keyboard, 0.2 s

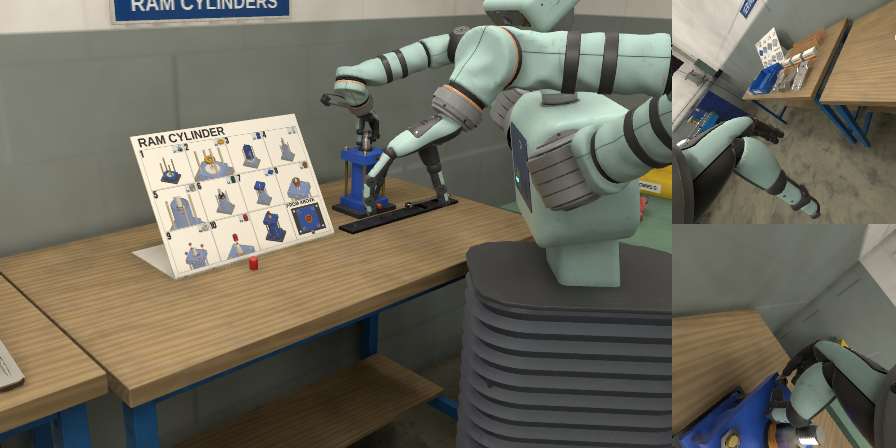R 86 417 1815, 0 100 -1, 59 0 80, 11, tips 14 23 90, 15 56 92, 5 37 62. L 93 267 855, 0 100 0, 96 0 26, 81, tips 13 10 103, 18 -89 104, 3 -90 105. Base. Camera 576, 0 33 94, 100 -1 0

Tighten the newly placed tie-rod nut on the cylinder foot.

R> s1 e18
